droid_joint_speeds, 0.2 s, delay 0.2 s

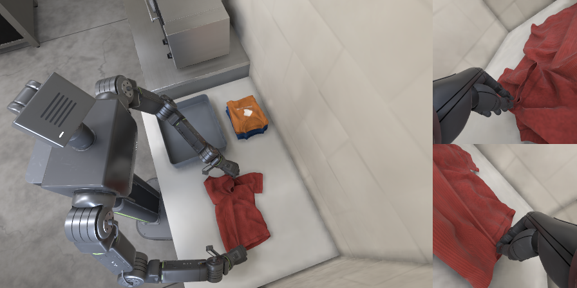R joints 0 26 -6 80 -124 39 138, 484 -289 33, 13 6 -99, 89 44 14, 0, tips 13 37 104, 17 42 105, 3 41 107, -10 38 103, -23 40 92. L joints 15 24 -55 88 -6 -36 44, 472 49 42, 19 -8 -98, -89 40 -21, 0, tips 13 -39 105, 19 -46 107, 2 -39 105, -11 -40 102, -24 -41 92. Torso joints 896. Base. Camera 441 -277 1208, -4 40 -92, 100 -1 -5

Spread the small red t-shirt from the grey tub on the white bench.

[0.00, 0.00, 0.00, 0.00, 0.00, 0.00, 0.00, 1.00, 0.000, 0.000, 0.000, 0.000, 0.000, 0.000, 0.000, 0.000, 0.000, 0.000, 0.000, 0.000, 0.000, 0.000, 0.000, 0.02, 0.01, 0.00, 0.00, 0.02, 0.00, -0.01, 0.61, -0.001, 0.019, -0.002, -0.002, -0.014, -0.003, 0.004, -0.014, -0.003, 0.003, -0.010, -0.004, 0.003, -0.009, -0.002, 0.000, 0.000, 0.000, 0.00]
